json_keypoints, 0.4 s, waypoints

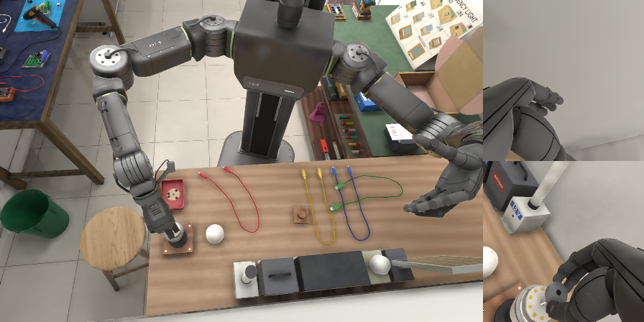R 609 -189 169, -1 1 -100, 75 67 0, 17, tips 12 25 104, 20 55 105, 5 54 104, -8 35 47, -18 35 42. L 541 237 563, 15 -98 10, -94 -11 33, 81, tips 13 10 103, 18 -89 104, 3 -89 105, -11 -90 102, -24 -88 86. Base. Camera 767 1 898, -48 -6 -88, -22 97 6
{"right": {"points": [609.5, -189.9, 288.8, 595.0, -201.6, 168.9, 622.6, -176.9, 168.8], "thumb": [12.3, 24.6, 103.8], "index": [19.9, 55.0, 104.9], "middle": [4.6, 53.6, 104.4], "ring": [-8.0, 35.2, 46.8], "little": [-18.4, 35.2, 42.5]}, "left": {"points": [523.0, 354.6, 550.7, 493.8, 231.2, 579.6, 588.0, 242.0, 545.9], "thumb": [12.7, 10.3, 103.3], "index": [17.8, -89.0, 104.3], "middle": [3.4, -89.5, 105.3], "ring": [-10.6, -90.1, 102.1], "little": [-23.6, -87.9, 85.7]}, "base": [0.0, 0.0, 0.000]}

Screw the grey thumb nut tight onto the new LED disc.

{"right": {"points": [612.9, -191.7, 278.3, 604.7, -198.7, 158.2, 621.1, -183.6, 158.3], "thumb": [13.7, 37.7, 99.9], "index": [18.9, 47.9, 103.0], "middle": [5.3, 47.7, 101.9], "ring": [-8.1, 34.4, 47.4], "little": [-18.1, 35.3, 42.4]}, "left": {"points": [522.4, 354.7, 550.9, 493.1, 231.2, 579.7, 587.3, 242.0, 546.2]}, "base": [-0.1, 0.0, 0.000]}
